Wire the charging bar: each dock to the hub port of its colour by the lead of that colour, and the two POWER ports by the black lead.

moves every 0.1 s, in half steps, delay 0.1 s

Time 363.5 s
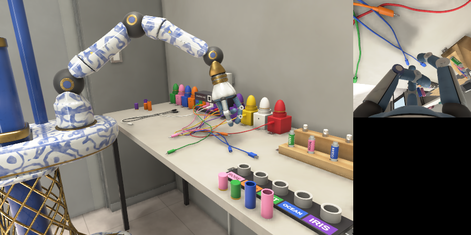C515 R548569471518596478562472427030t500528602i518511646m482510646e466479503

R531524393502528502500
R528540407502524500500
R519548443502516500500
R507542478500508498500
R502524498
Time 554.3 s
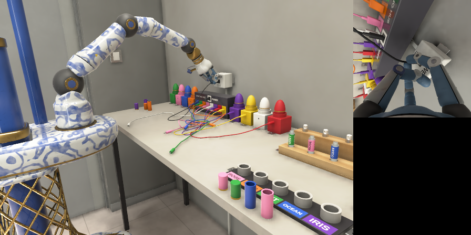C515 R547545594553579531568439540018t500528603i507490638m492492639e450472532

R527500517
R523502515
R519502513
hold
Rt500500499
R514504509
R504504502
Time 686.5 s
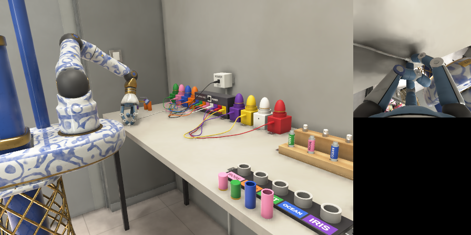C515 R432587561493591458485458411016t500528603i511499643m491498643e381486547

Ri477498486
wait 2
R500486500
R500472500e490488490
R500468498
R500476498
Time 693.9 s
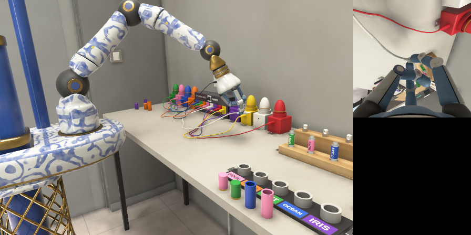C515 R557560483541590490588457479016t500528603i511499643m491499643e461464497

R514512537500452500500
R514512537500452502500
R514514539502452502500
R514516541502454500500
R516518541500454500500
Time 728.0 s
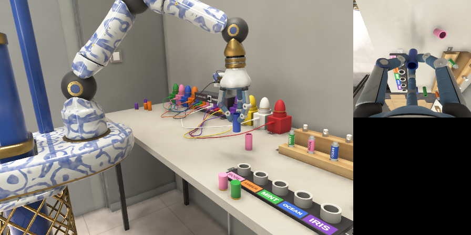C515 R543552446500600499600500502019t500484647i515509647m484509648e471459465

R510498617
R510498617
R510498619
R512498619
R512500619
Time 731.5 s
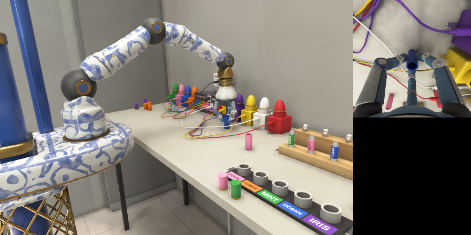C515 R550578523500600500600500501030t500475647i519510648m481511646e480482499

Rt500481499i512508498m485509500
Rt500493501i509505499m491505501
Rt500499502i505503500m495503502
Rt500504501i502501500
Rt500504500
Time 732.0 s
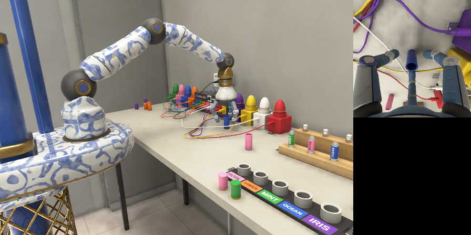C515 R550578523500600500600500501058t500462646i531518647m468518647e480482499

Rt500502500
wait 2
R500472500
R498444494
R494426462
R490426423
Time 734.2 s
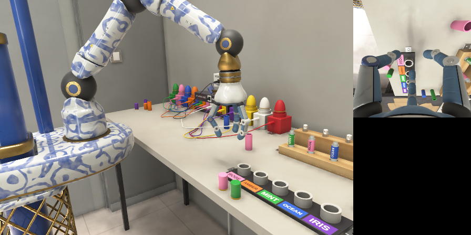C515 R536561422500600500600500501056t500464646i531518647m469518647e473460452

R482512371
R482520375
R483530387
R489538427498500500500
R495540472
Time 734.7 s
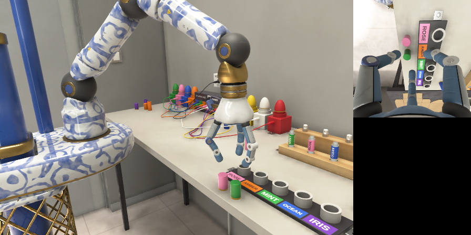C515 R531567390500600501600500501056t500464646i531518647m469518647e477468436

R500530496
R500516500
hold
R500500502
hold
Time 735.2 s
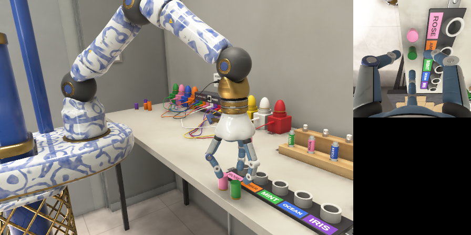C515 R531572388500600500600500501056t500464646i531518647m469518647e478470435

hold
R500510502
R500522502
R500532502
R500534500
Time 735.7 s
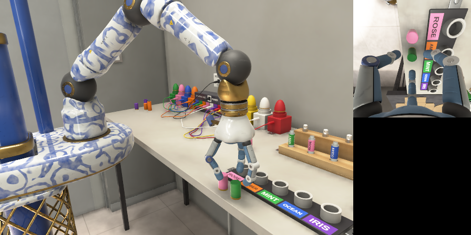C515 R531575388500600500600500501056t500464646i531518647m469518647e479472435

R500530500e514516501
R500520500
hold
R498502500
hold
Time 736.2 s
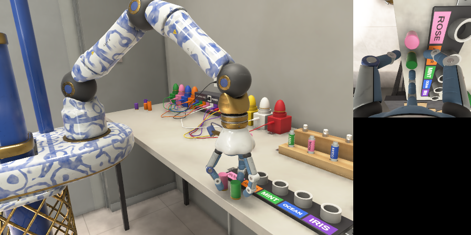C515 R531581389500600500600500501056t500464646i531518647m469518647e481474435

R500500500
Rt500510501i492495500m508495500
Rt500521500i486492501m514492501
Ri486492500m514492500
Ri488493499m512493499
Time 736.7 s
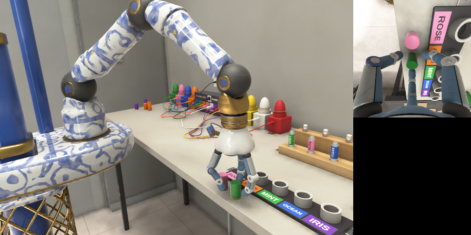C515 R531581388500600500600500501034t500478647i523513648m477513648e481474435

Ri493496499
Ri495497499m506496499
Rt500502500i492496498m510494497
Rt500503500i488495497m513493496
R500500500500500502500t500505499i486495495m516492494
Rt500507498i483495494m518492492
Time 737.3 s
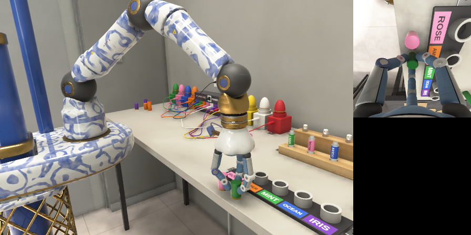C515 R531581388500600500600500501020t500483648i516508648m484508648e481474435

Rt500509496i482495491m519492489
hold
hold
hold
R500476500t500502499i497499498m503499498
R500450502t500503498i495499497m505499497
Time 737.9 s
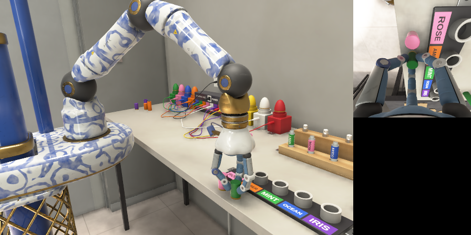C515 R531581388499600500600501501019t500483648i516508648m484508648e481473435

R501420512t500504497i493498495m508498496
R501406526t500506496i490497494m511496494
R501420558t500507496i488495493m514495493
R502446590t500507497i486494494m516493493
R503470608
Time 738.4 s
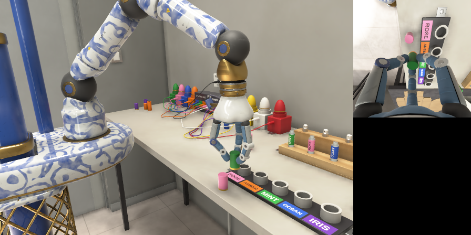C515 R531561397500600500600500501019t500484646i516509646m484510647e473462445

R503482614502500500500
R501490614
R502494616
R502496616
R503496614
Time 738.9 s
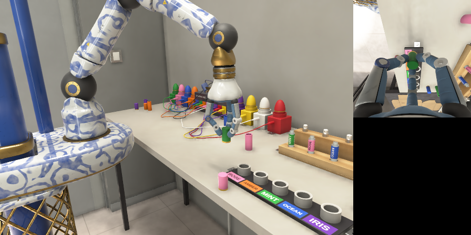C515 R532557428500600500600500501019t500484646i516509647m485510647e467455459

R501496614
R502496616
R503496614
R503498614
R501498614
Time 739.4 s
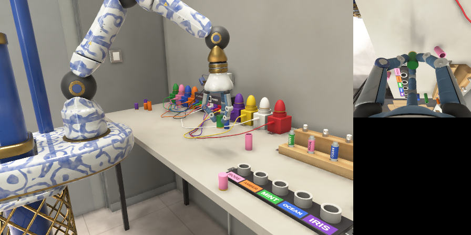C515 R532556458500600499600500501019t500484646i516509647m485510647e462453470

R501498614
R502498616
R502498616
R502498616
R500500616
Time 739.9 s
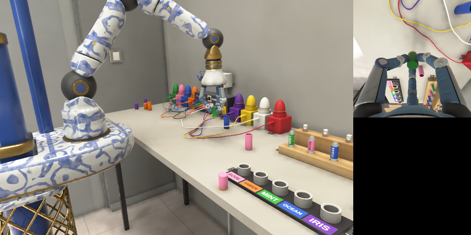C515 R532556485499600499600501501019t500484646i516509647m485510647e462454479

R500502616
R502502616502500498500
R503506614
R501516610
R501540594
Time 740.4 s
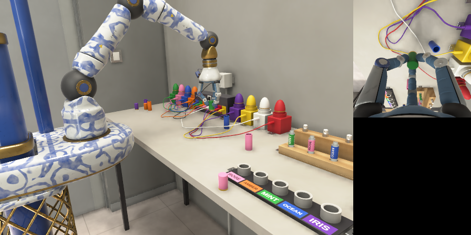C515 R533557519500600499600500501019t500484646i516509647m485510647e464462494

R501560572
R500558538
R499544512
R500524500
hold
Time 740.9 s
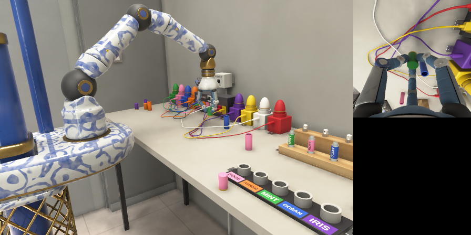C515 R532570532500600500600500501019t500484646i516509647m485510647e468470501

R500500498
hold
hold
hold
R500512496
R498524496
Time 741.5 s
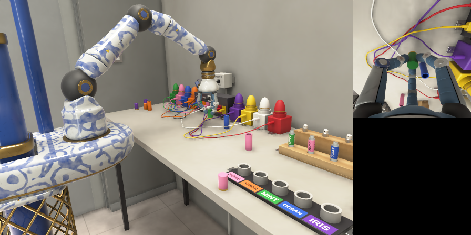C515 R533570532500600500600500501019t500484646i516509647m485510647e468470501

R498534496
R500536498
R500534498e505516514
R500528500e503514514
R498518500e504508506
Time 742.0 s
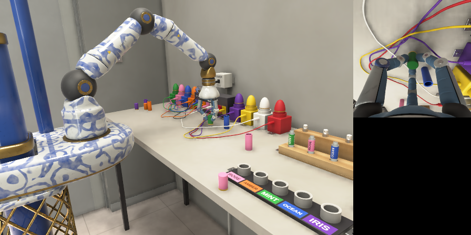C515 R532579531500600500600500501019t500484646i516509647m485510647e470473503

R500510498
R500504498
hold
hold
R500500500
hold
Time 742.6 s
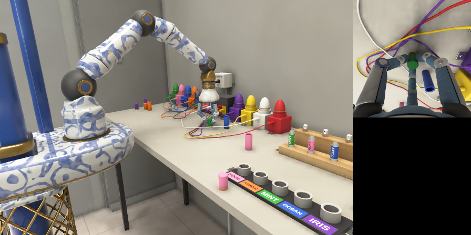C515 R532581531500600500600500501019t500484646i516509647m485509647e470474503

hold
R500502500
hold
hold
Rt500490500i509505500m491505500
Rt500479499i513508499m487508499
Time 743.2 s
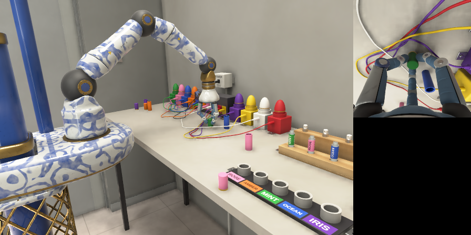C515 R532581531500600500600500501019t500483646i516508647m485509647e470474503

Rt500482497i512507498m488507498
Rt500490500i509506500m490505500
Rt500502501i501501501m498500501
Rt500506502i497499501m502498501
Rt500506501
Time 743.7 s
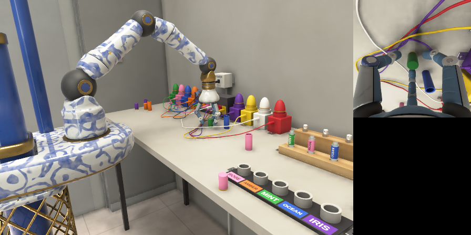C515 R532581531500600500600500501047t500468646i528516647m473516647e470474503

hold
hold
hold
R500500500498498500500i499500500
hold
R500500500500500500500
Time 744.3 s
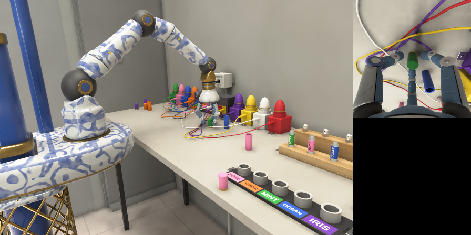C515 R532582531500600499600500502041t500471646i525514646m475514647e470474504

R500494500
R500474500
R498448498500498500500
R499418486500494500500
R498400466500492500500
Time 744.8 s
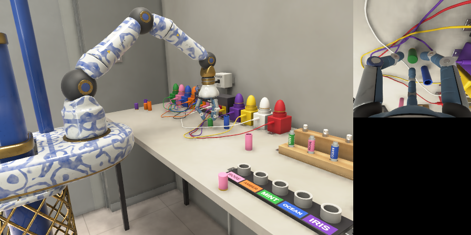C515 R532571530500600500600500503041t500471646i524514646m475514647e467469501

R497414430500490500500
R495442400500490502500
R494470384500488502500
R494482376498488502500
R494490378498488500500
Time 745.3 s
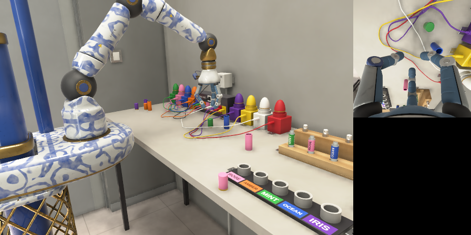C515 R531557505500600500599500513041t500471646i524514646m475514647e462457486

R494496376498486500500
R494500376500486502500
R494502376500486502500
R494504376498486500500
R492504377498484500500
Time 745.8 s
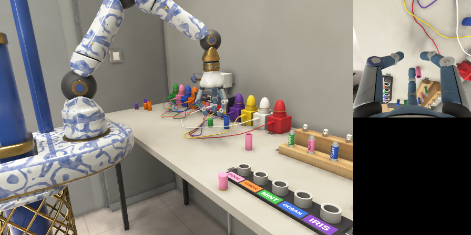C515 R530557472500600500597500526041t500471646i524514646m475514647e460452472

R492506377498484500500
R494508376498486500500
R494508378498486502500
R494508378498486502500
R494510376498486500500
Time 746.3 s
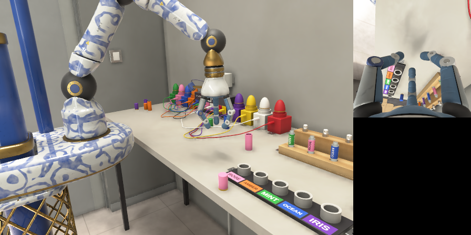C515 R528559439500600500592500539041t500471646i524514646m475514647e463452459

R492510377498488500500
R492512377500488500500
R494516380500490500500
R494526384498490500500
R493534398498492500500
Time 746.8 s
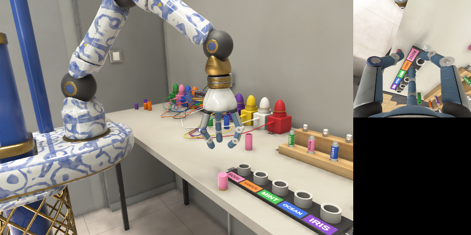C515 R526564407500600500587500549041t500471646i524514646m475514647e469458444

R495540436498494500500
R499540472
R500528496
R500516502
hold
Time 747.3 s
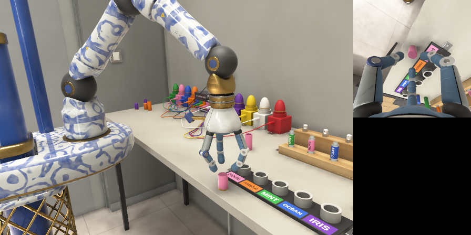C515 R526572398500600500586500551041t500471646i524514646m475514647e473463439

hold
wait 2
Rt500493500i507504500m494504500
hold
hold
Ri502501500
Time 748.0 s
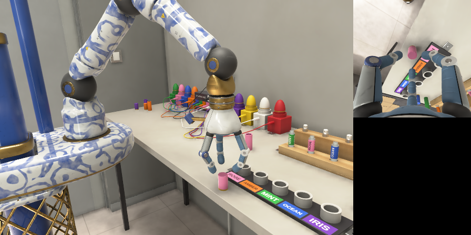C515 R526572398500600500586500551053t500465647i530517646m471517647e473463439

hold
hold
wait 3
R498512500
R498524502
R498532502e514514501
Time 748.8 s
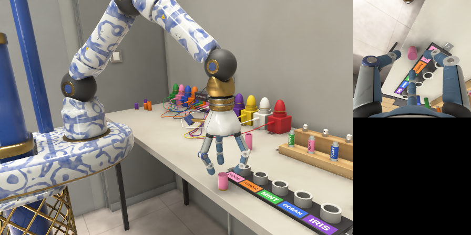C515 R526574399500600500586500551055t500465646i531518646m469518647e474464438

R498536500500500498500
R498530500
R500520498
R500510500
hold
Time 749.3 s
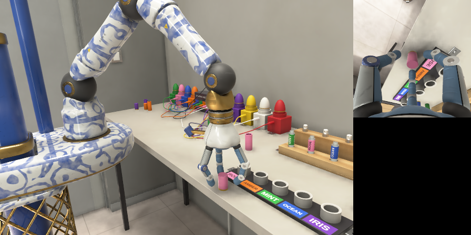C515 R525581399500600500586500551055t500465646i531518646m469518647e476467438

hold
hold
Rt500520500i487492501m514492501
hold
Ri486492500m515491500
Ri490494499m509494499
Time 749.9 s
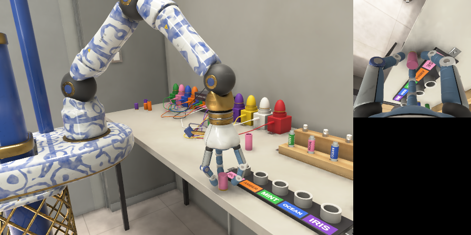C515 R525581399501600500586500551028t500482647i521512648m480512648e476467438

hold
Rt500502500i492496498m507496497
Rt500503499i489495496m510495495
Rt500505499i487494495m513495494
Rt500507498i484493493m515494492
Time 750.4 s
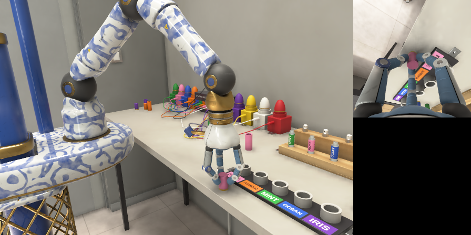C515 R525581399501600500586500551020t500483647i516509648m484508648e476467438

Rt500508497i483492492m517494491
Rt500509496i481492490m520494490
hold
R500496500
R500476500
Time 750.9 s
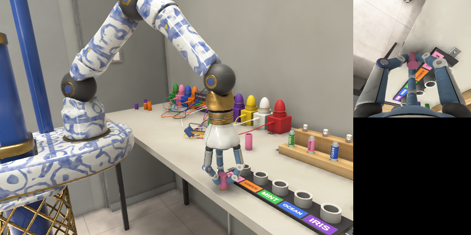C515 R525581399501600500586500551019t500484647i516509648m485509647e476467438

R500452504
R495432528
R489424556
R484440585
R481464603
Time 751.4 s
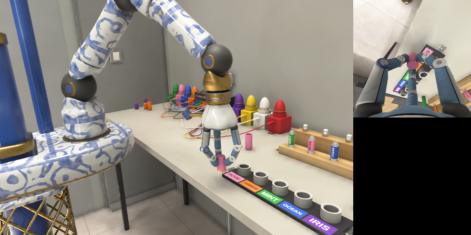C515 R524566406501600499586499551019t500484647i516509648m485509647e467456446

R479480611
R477488613
R477492613
R478494615
R478494615504500500500
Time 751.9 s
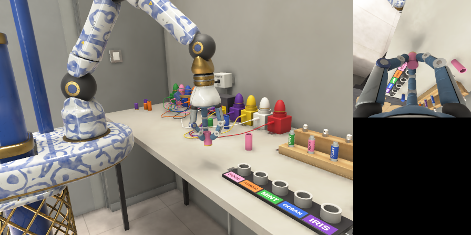C515 R518562436501600499586500551019t500484647i516509648m485509647e456449459

R479496613
R479498613
R476498615
R476498615
R479500613
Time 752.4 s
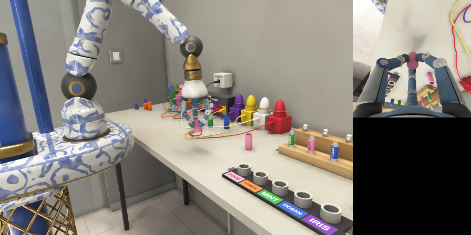C515 R512561463501600500586499551019t500484647i516509648m485509647e450446466

R479502613
R479502613
R479502613
R479504613
R477508613
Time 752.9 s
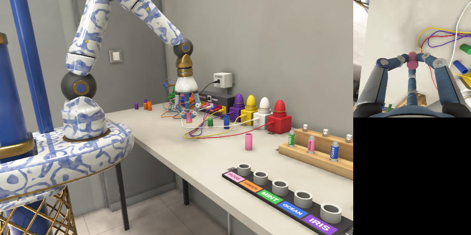C515 R506562496501600499586499551019t500484647i516509648m485509647e447447477

R479512611
R479524603
R484538587
R489542554
R497538522
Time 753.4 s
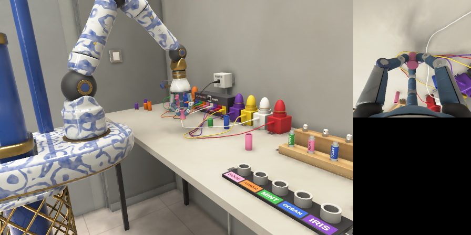C515 R501567521501600499586500551019t500484647i516509648m485509647e450451487

R500522500
hold
R500500498
hold
R500502500
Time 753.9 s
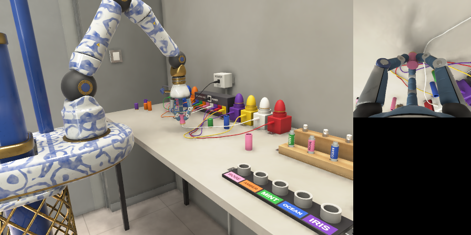C515 R500572523501600500586499551019t500484647i516509648m485509647e452453490

R500508498
R502518498
R502526498500500502500
R500530498
R500526500
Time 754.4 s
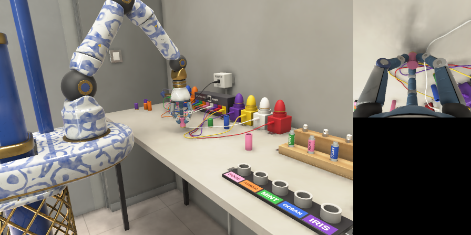C515 R500578523500600500586500551019t500484647i516509648m485509647e455455491

R500520500
R500514500
R500510500
hold
hold
